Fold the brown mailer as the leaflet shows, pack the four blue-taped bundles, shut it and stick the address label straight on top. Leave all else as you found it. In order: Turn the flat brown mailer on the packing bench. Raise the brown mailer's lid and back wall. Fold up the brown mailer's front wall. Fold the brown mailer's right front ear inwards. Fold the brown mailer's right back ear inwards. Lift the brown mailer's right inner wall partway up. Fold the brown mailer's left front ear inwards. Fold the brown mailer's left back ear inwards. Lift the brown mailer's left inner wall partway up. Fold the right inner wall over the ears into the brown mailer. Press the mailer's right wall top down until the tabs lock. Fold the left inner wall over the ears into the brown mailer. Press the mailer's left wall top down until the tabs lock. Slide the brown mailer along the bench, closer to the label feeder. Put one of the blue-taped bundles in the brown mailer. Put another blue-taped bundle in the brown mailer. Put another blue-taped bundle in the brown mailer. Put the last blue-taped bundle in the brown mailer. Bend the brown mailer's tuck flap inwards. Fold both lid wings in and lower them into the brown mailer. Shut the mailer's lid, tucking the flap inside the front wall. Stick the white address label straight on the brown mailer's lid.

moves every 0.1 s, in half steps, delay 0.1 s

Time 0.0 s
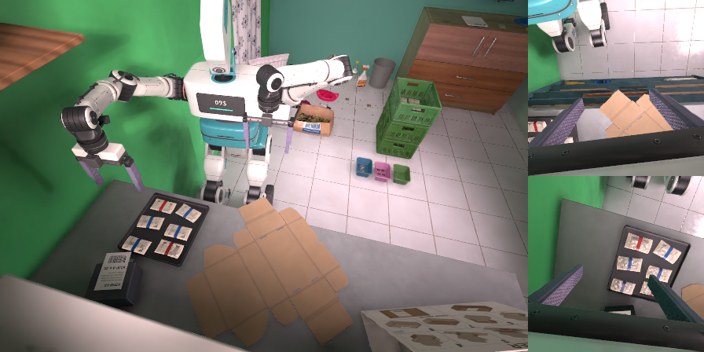C549 R386671387500600500599500486128e378624459 L505663424500600500599500485128e564611467

hold
R500496500 L500496500
R500484500e500484500 L500484500e500484500
R500470500e500468500 L500470500e500468500
R500458500e501460498 L500458500e500460500
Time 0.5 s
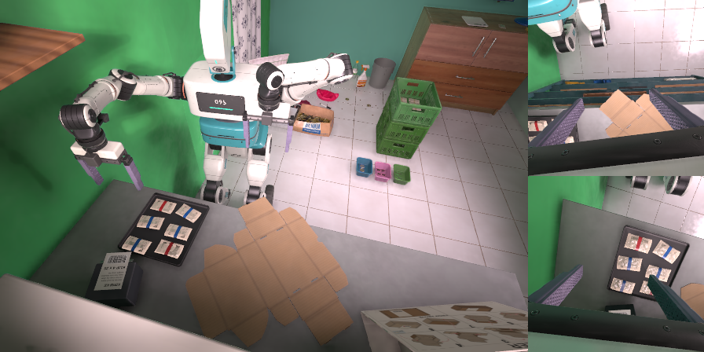C549 R386668387500600500599500486128e378620459 L505659424500600500599500485128e564607468

R500450500e507460498 L500450500e497458500
R500454500e507460498 L500452500e497458500
R500460500e501462498 L500460500e500460500
R500460500e500460500 L500460500e500460500
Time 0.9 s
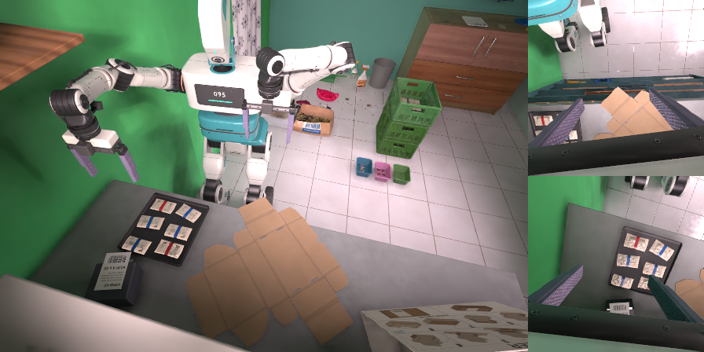C549 R386657387500600500599500486128e379611458 L505649424500600500599500485128e564598468

R500462500e500460500 L500462500e500462500
R500464500e497462500 L500464500e501462498
R500462500e497462500 L500464500e501462498
R500462500e500460500 L500462500e500460500
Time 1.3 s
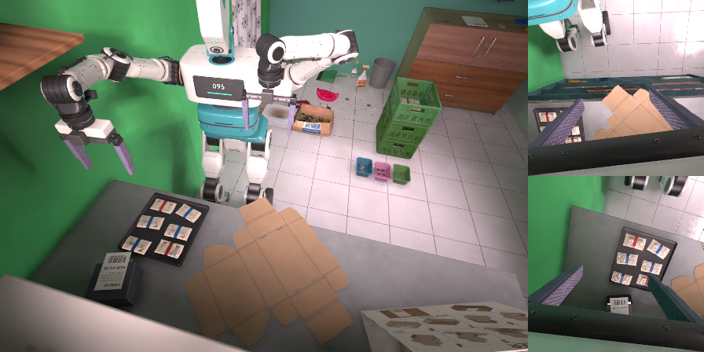C549 R386649387500600500599500486128e379603458 L505640424500600500599500485128e564589467

R500466500e497460500 L500464500e502462501
R500474500e490464503 L500474500e503466500
Re493480502 Le503482500
hold
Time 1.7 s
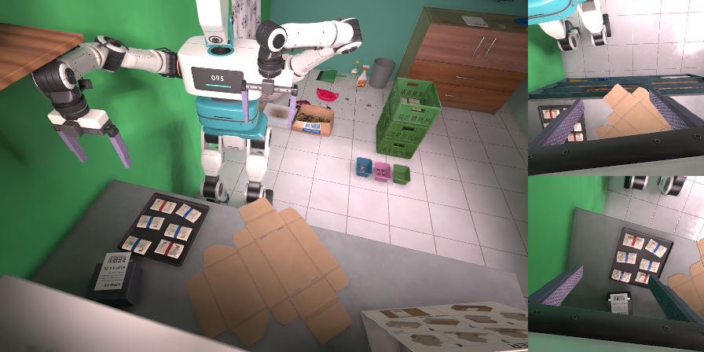C549 R386643387500600500599500486128e378595459 L505635424500600500599500485128e564583467

hold
hold
hold
hold
B500500504
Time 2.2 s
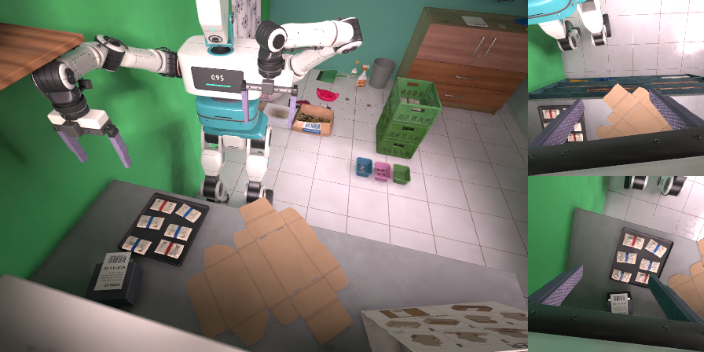C549 R386643387500600500599500486128e378596459 L505635424500600500599500485128e564583467

B500500512
B500500521
R503500500 L503500500 B500500530
R503500500 B500500538
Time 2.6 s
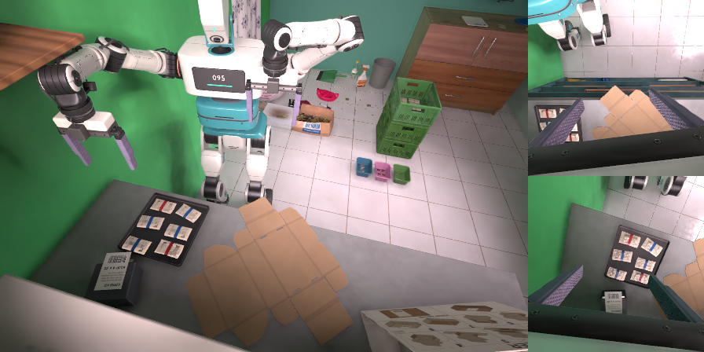C549 R394643382500600500600500491128e382596454 L511635427500600500600500491128e568583474

L502500501 B500500545
R501500498 B500500552
R501500498 B500500559
R503500500 B500500564
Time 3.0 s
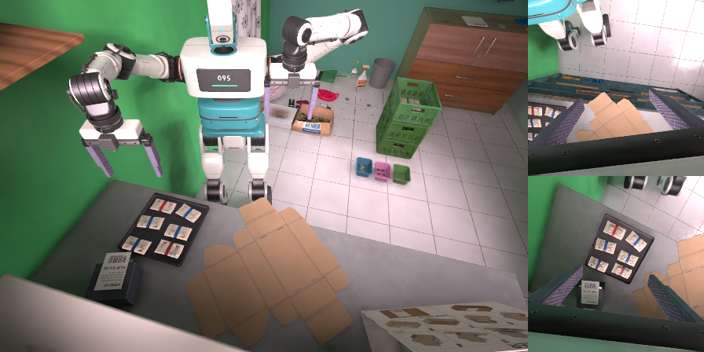C549 R418643373500600500600500507128e395596442 L526635436500600500600500507128e575583491

B500500569
L502500501 B500500573
B500500576
B500500579
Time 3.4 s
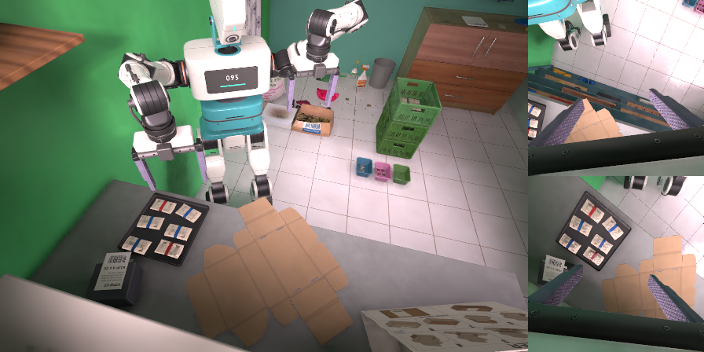C549 R453643367500600500596500529128e415596429 L545635452500600500596500529128e580583517

B500500580
B500500580
B500500580
B500500579
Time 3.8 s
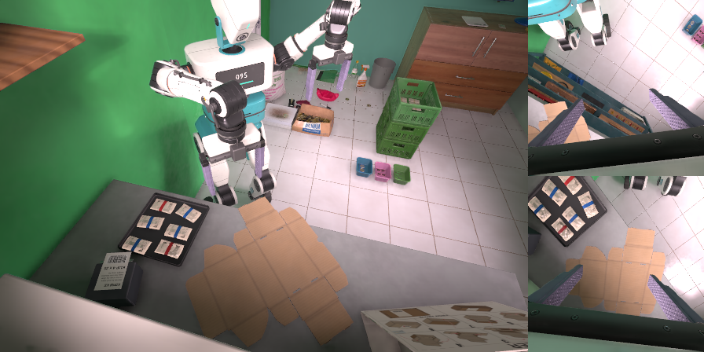C549 R493643370500600500585500552128e441596420 L560635475500600500586500551128e578583547

B500500576
B500500572
B500500568
B500500563
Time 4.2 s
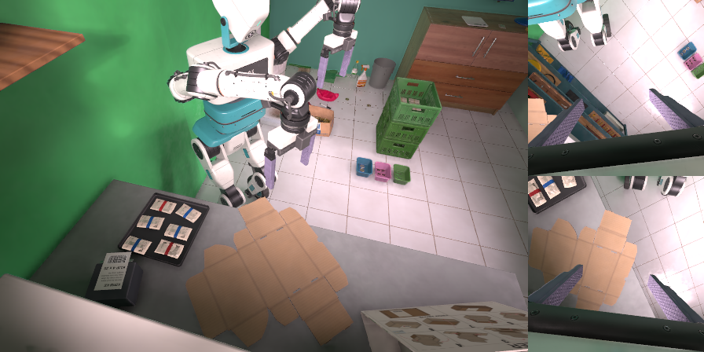C549 R527643381500600500571500570128e465596418 L569635498500600500572500569128e570583572

B500500558
B500500551
B500500544
R498500499 L500500497 B500500536
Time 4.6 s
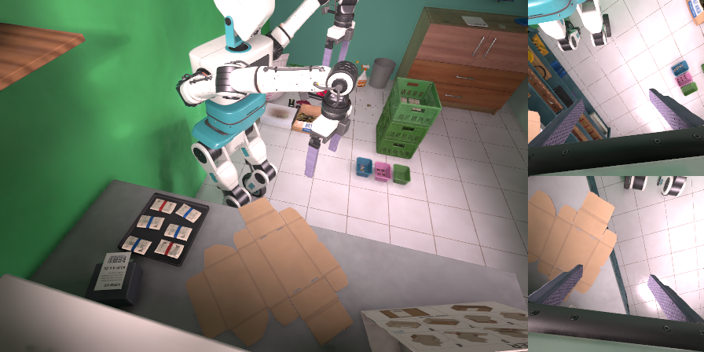C549 R549643393500600500559500581128e482596420 L572635516500600500560500580128e561583589

B500500528
B500500520
B500500511
R497500498 B501500503
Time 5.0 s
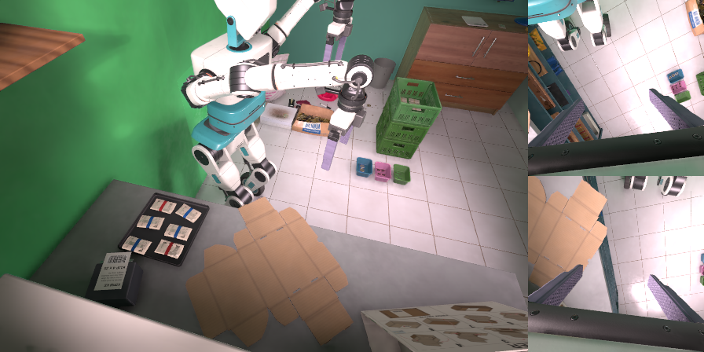C549 R558643399500600500554500584128e489596422 L572635523500600500555500584128e557583595

B508500500
R501500498 L500500497 B518500500
B528500500
R504504498 L504502498 B537500499
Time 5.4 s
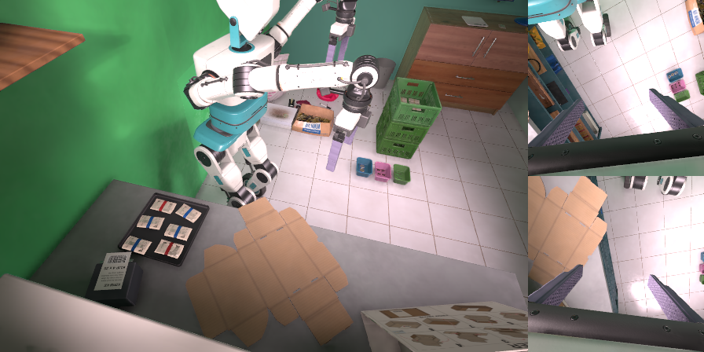C549 R563643395500600500554500584128e494596418 L578635519501600500555500584128e563583591

B545500499
B553500500
B558500500
B562500500
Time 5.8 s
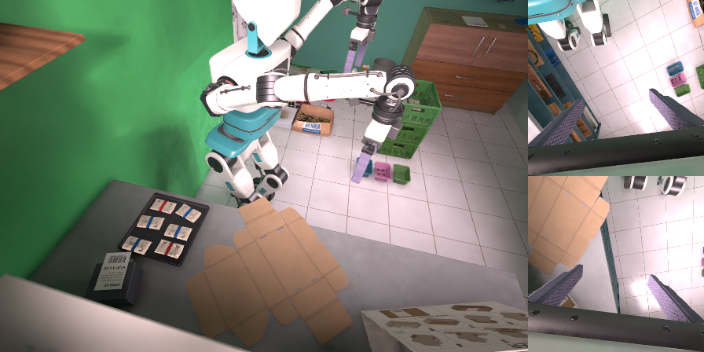C549 R582643383500600500554500584128e513596405 L597635507501600500555500584128e582583579

B565500499
B567500499
B566500499
B563500500
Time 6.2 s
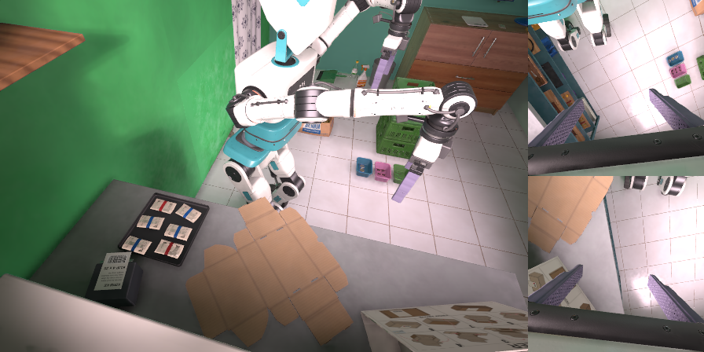C549 R607643366500600500554500584128e538596389 L622635490500600500555500584128e607583563

B559500500
B555500499
B548500499
B540500500
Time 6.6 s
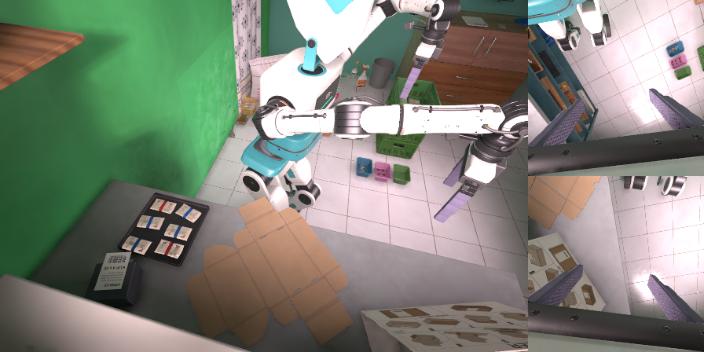C549 R627644353500600500554500584128e558596376 L643635477500600500555500583128e628583549

B531500500
B522500500
B512500500
B504500498
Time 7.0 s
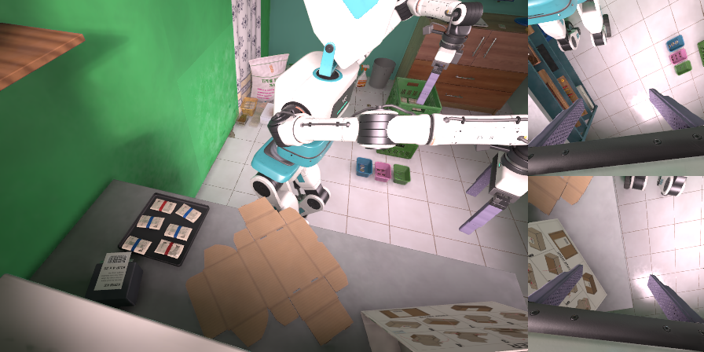C549 R636644347500600500554500584128e567596370 L652635471500600500555500583128e637583543

B500500493
B499500486
B500500478
B500500471
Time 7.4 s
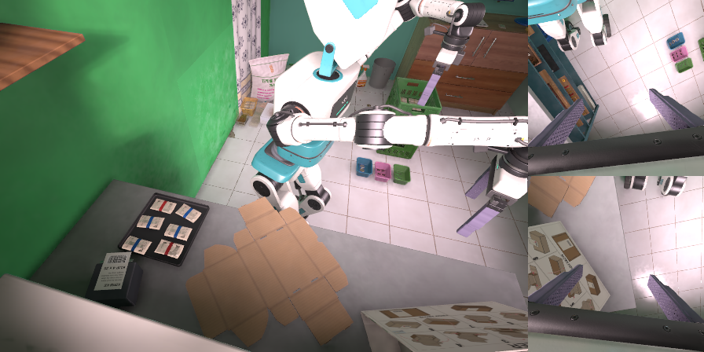C549 R630643344500600500558500582128e563596369 L651635467500600500558500581128e639583539

R498500499 L500500497 B500500463
B501500456
B501500450
R498500499 B500500444
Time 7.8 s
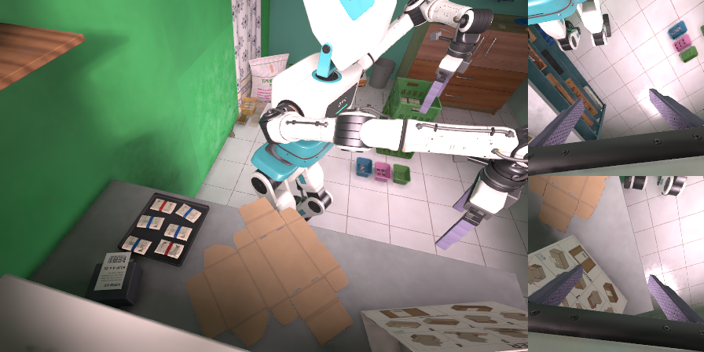C549 R612643333500600500568500573128e548596367 L649635452500600500569500573128e647583526

B500500438
B500500433
B500500430
R498502499 B500500426
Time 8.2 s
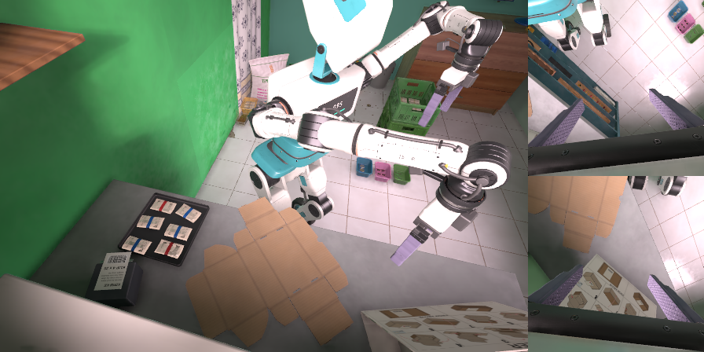C549 R582643321500600500581500558128e526595368 L642635431500600500582499557128e655583503

B500500423
L498500499 B500500421
B500500419
B500500418
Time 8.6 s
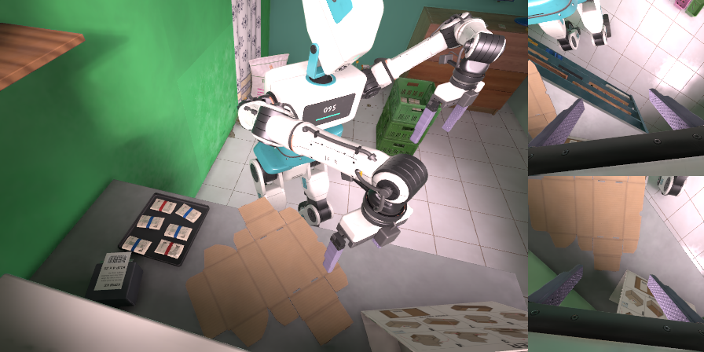C549 R543643316500600500593500537128e500595375 L629635407501600500593499536128e659583474

B500500419
B500500420
B500500421
B500500423
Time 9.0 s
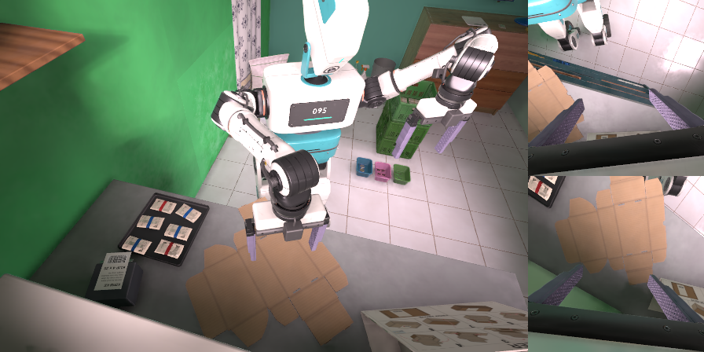C549 R504643320500600500599500512128e477595388 L609635388501600500599499511128e655583445

B500500427
B500500431
B500500435
B500500439
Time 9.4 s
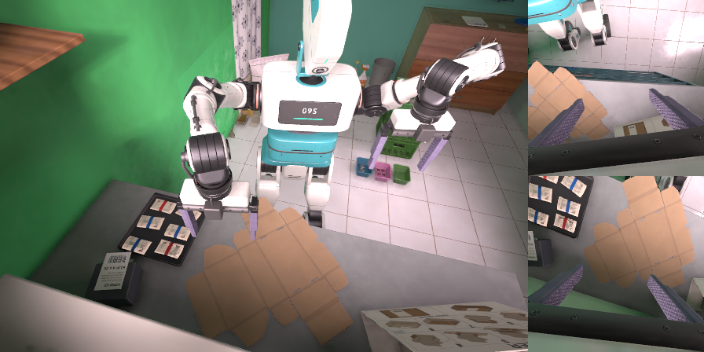C549 R471643332500600500600500491128e460595404 L589635375501600500599499490128e646583421

B500500445
R501500498 B500500452
L503500500 B500500458
R503500500 B500500465
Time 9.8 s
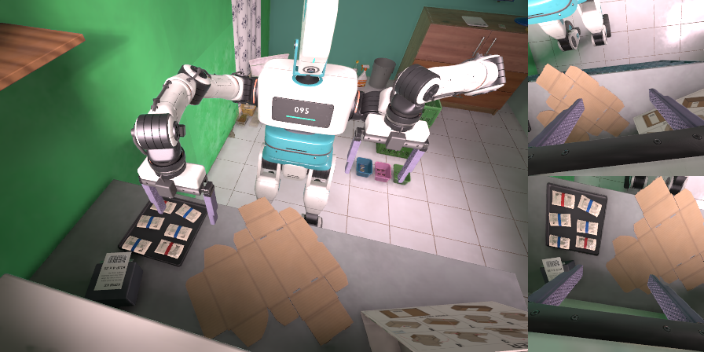C549 R450643344500600500597500475128e450596417 L573635369501600500597499475128e637583406

B500500472
B500500480
L502500501 B500500488
R503500500
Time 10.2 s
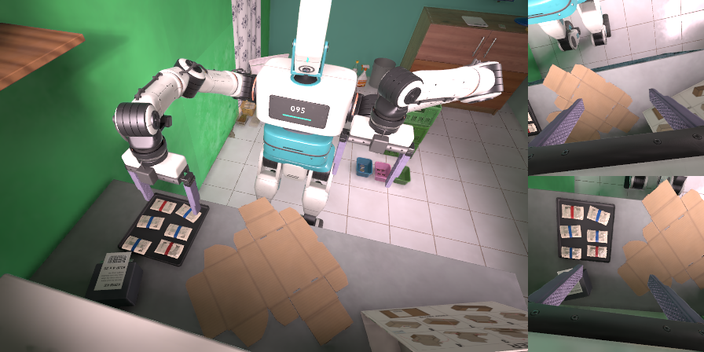C549 R442643351500600500595500469128e447596423 L566635367501600500595499468128e632583400

hold
R501500498
hold
R500500500
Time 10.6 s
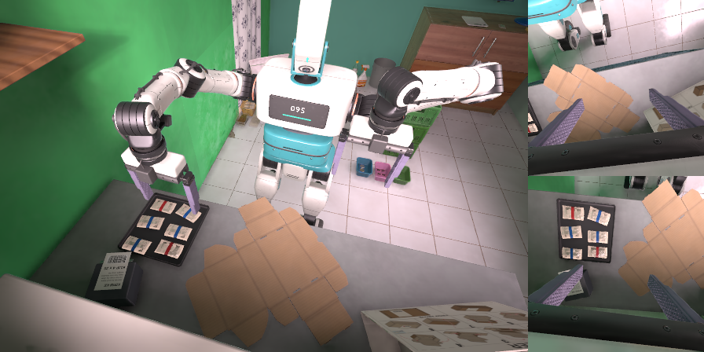C549 R442643350500600500595500469128e447596423 L566635367500600500595500468128e632583400

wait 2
R500502500
R501506498
R504514495
R509524492501498498500
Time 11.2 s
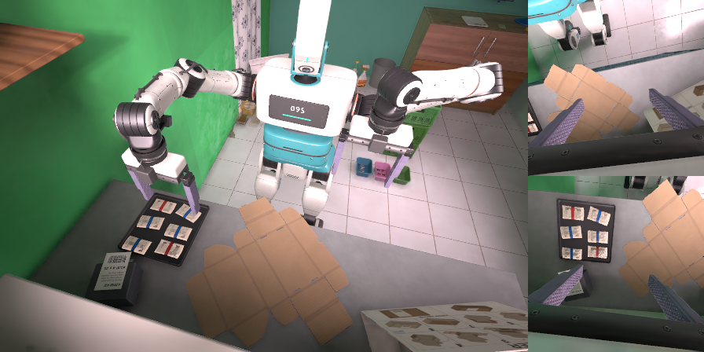C549 R443644350500600500595500469128e447596423 L566635367500600500595500468128e632583400

R511536489501496496500
R517544485500494497500
R521554483500494497500e487530490
R528562481499494494500e486538489
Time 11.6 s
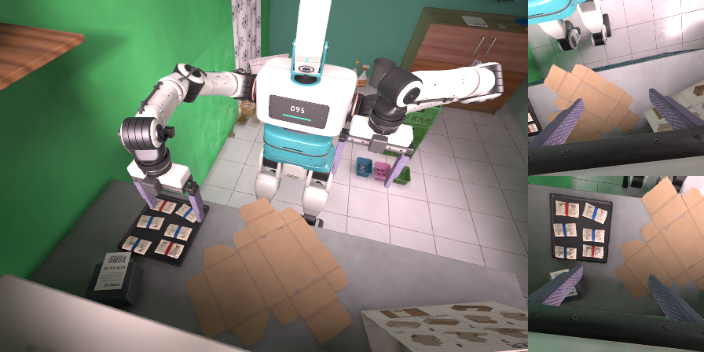C549 R446653347502600500596498472128e445601421 L566635367500600500595500468128e632583400

R532570479498494493500e484540488
R539574480496494492500e484542488
R547580479496494489500e486548489
R553582478494494488500e484558488
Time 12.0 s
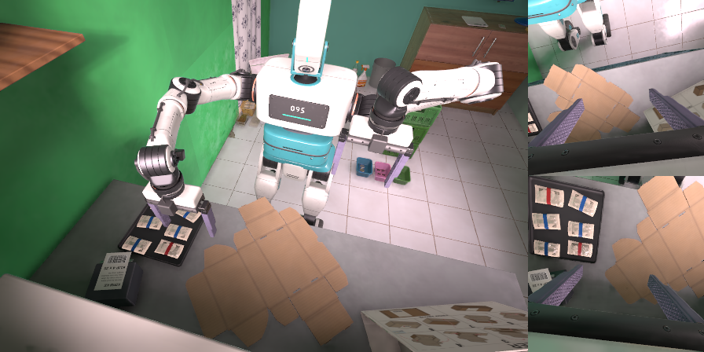C549 R454669343508600499597492477128e442611418 L566635367500600500595500468128e632583400

R559584480493492487500e482558494
R565582480490494484500e481564495
R572578480486494482500e480572497
R576572481485496480500e480574502
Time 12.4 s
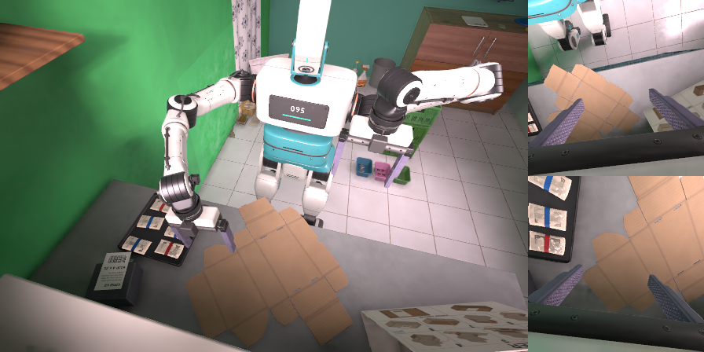C549 R468687338519598494596480482128e439625416 L566635367500600500595500468128e632583400

R579564481483498476500e482576506 Le500500500
R580552479480500474500e482582514
R579540478478504473500e485582516
R574526477475508470500e484584523
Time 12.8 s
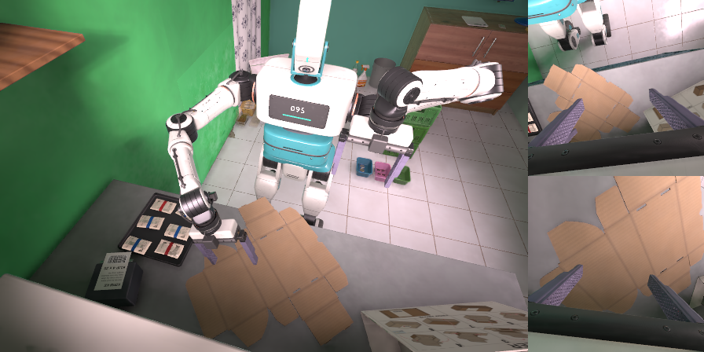C549 R485700334536591481591461488128e435643418 L566635367500600500595500468128e632583400

R565510475472512468500e484588530
R552492473470514466500e487590538
R534480470469518468500e489584543
R512466469466524468500e490582551
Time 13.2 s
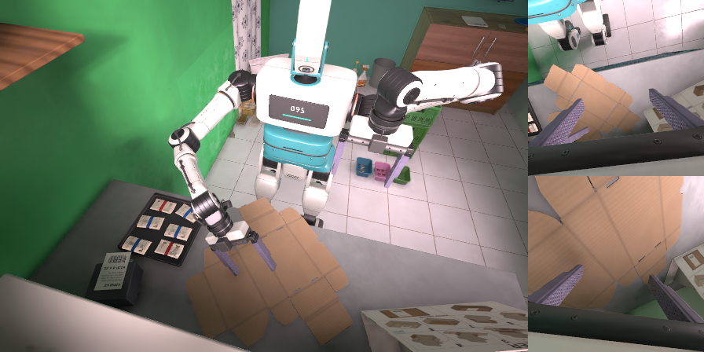C549 R498701328553574459578438490128e433662426 L566635367500600500595500468128e632583400

R483446464458528469500e490582561
R443420453443532478500e488574567
R409392441425532502500e484550559
R405368440414524531500e480514538
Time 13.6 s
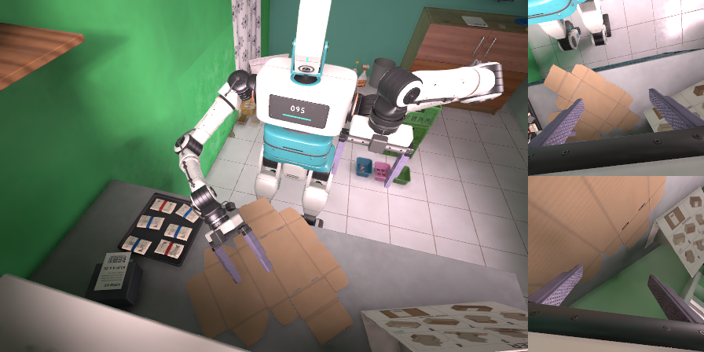C549 R491687319551542425564424501128e430677439 L566635367500600500595500468128e632583400

R429350451408512558500e476482514
R464342469406502576500e473462499
R497346488408496588500e473450489
R528358510408490593500e474442487
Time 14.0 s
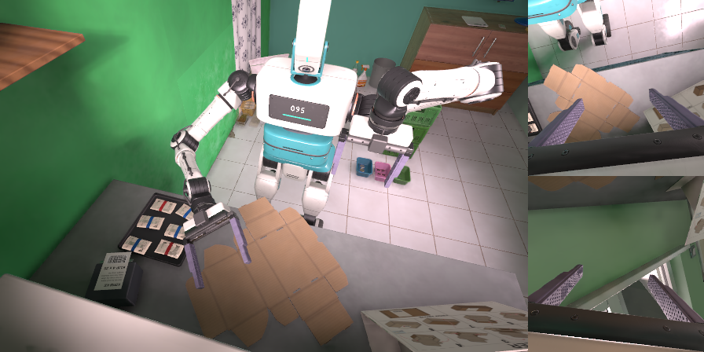C549 R478654310537500407590476536128e424669440 L566635367500600500595500468128e632583400

R552380531413486597500
R567414548416482599500
R576452562422476602500e478434495
R574492571429470599500e481434498
